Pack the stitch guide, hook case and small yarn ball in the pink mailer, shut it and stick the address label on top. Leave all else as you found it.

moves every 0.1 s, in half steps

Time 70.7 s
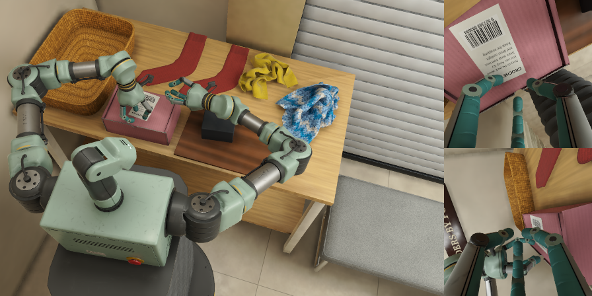C561 R467790466417527548486574435017t500483647i514508647m485509647e564766386 L436802447508599489597490476042t500525646i531480650m478487646e364745435

L515500580520498494500i493506496e518510504
L512514573520498494500i496504498e518520504
L507528548e513524502
L504540525e507528501
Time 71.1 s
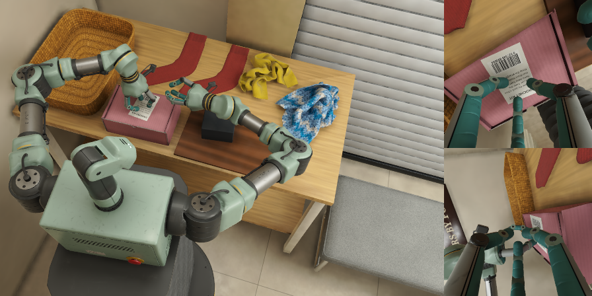C561 R467790465417527548486574435017t500483647i514508647m485509647e564766386 L439804461512599500596489476035t500525646i523487646m478487646e366747436

L501540506
L500534500
Lm499500501
hold
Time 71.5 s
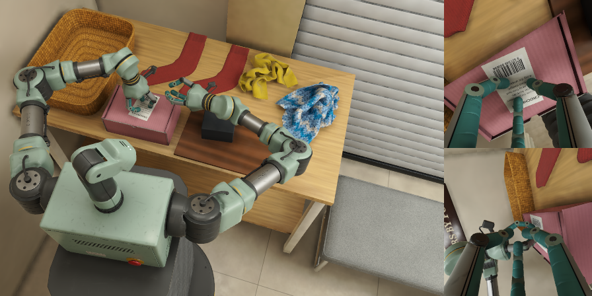C561 R467790465417527548486574435017t500483647i514508647m485509647e565766386 L439807462512599502596489476034t500525646i522488645m478488645e366749436

Li500499502m499499502
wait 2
Li501498503m499498503
hold
R498498501
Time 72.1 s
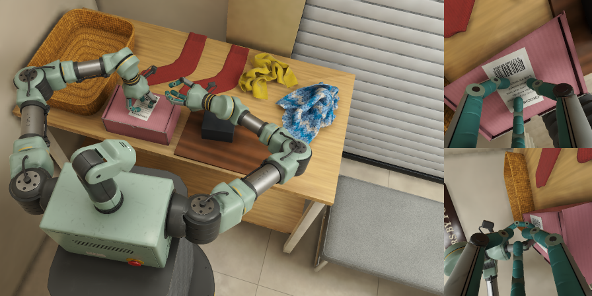C561 R467790465417527548486574435017t500483647i514508647m485509647e564766387 L439807462511599502596489476034t500525646i521488646m478488646e367749436

R499500503 Lm499498503
Li502498502
Li502497502
R498498501 Lm499497503
Li503497502
Lm498497503
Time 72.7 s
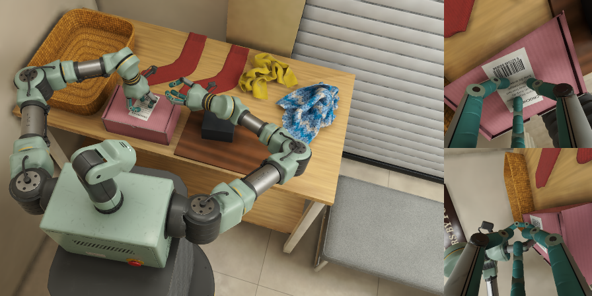C561 R467790466417527548486574435017t500483647i514508647m485509647e564767387 L439807462511599502596490476034t500525646i522488646m478487646e367749436

Rt500499500i502501500m499500500 Lt500502500i504497502m497497502
R506494499t500498500m498501500 L499508498i504496502m496496502
R520488494t500499500m499500500 L499484498i505496502
R534482491t500496500i504502500m497502500 L494452497t500504500i508494502m492495502
R541478487t500499500i501501500m499501500 L486416496t500501500i507496502m494496502
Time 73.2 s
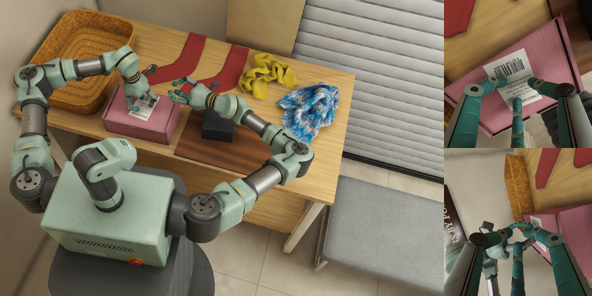C561 R470789466417527548486574435021t500481647i516509647m484509647e566767385 L439805462511599501596489476042t500528646i525484648m475484648e367748436

R543474484t500495500i505503500m495503500 L467396488t500505500i506498499m494498499
R544472481t500499500i501501500m499501500 L446402483t500501500i499502499m501501499
R545474483t500494500i506503500m494503500 L420420477t500507500i503499498m497499498
R546474485t500499500i501501500m499501500 L400436474t500502500i499501499m500500499
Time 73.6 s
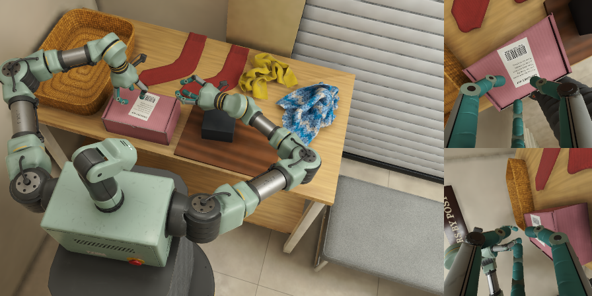C561 R478785463417527548486574435031t500476647i520512647m480512647e570766380 L431789460512599501596489476050t500533647i529483647m471483647e360738434

R545476487t500493500i506504500m494503500 L386448472t500507500i505497499m494497499
R545476487t500499500i501501500m499501500 L379454472t500501500i501499500m498499500
R544476488t500493500i506503500m494503500 L388460473t500506500i506497500m494497500
R541478487 L408466476i504498500
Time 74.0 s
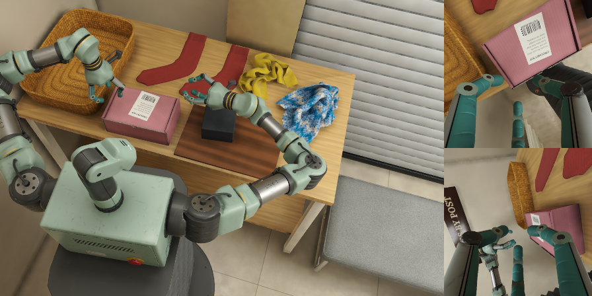C561 R485782461417527548486574435041t500471647i524514647m476514647e573765374 L412782456512599501596488476059t500538647i533481647m467481647e344734426

R531482490i504502500 L439478483
L468486490
R507494496 L486494496
hold
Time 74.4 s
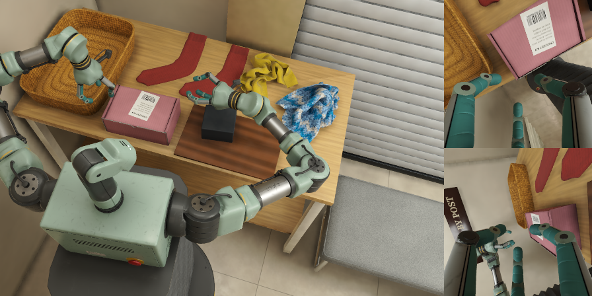C561 R488780461417527548486574435047t500468647i527516647m473516647e575764372 L407780455512599501596489476065t500540647i535480646m465480646e337732422

hold
hold
hold
hold
